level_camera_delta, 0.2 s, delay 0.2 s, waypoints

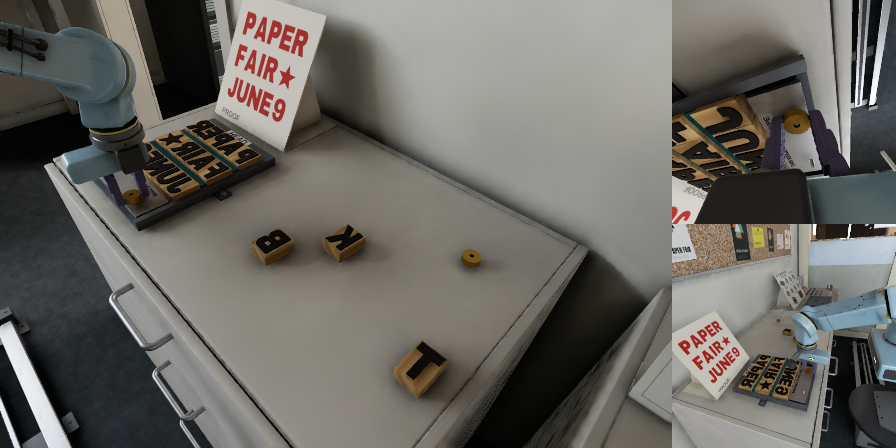R -303 401 515, 0 100 0, -79 0 -62, 25. Base. Camera 434, 2 67 74, 100 -2 0

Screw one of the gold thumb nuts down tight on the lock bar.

R502500490500599500490 B500500500
